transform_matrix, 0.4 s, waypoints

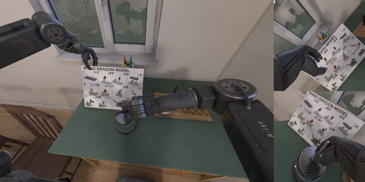R 426 121 938, -5 26 -96, 96 28 2, 10, tips 13 27 104, 20 49 106, 5 50 105, -9 36 47, -18 35 43. L 534 291 1150, 0 0 -100, -98 17 0, 26, tips 13 -20 104, 20 -59 105, 5 -58 105, -8 -34 56, -18 -33 50. Base. Camera 135 13 1395, 71 10 -69, 14 -99 0
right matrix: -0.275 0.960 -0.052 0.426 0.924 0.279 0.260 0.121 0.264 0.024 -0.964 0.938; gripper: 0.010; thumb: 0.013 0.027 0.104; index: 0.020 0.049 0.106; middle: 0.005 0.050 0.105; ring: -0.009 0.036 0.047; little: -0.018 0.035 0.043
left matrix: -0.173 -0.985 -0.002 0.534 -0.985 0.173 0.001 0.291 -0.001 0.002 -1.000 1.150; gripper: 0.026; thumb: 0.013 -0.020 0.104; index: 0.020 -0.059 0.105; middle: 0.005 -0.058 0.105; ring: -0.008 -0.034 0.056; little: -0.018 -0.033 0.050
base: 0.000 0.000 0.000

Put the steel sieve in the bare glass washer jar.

right matrix: -0.276 0.960 -0.050 0.426 0.924 0.279 0.262 0.121 0.266 0.026 -0.964 0.864; gripper: 0.000; thumb: 0.014 0.037 0.101; index: 0.018 0.042 0.103; middle: 0.005 0.045 0.103
left matrix: -0.174 -0.985 -0.001 0.534 -0.985 0.174 0.002 0.291 -0.001 0.002 -1.000 1.150; thumb: 0.013 -0.020 0.105; index: 0.020 -0.058 0.106
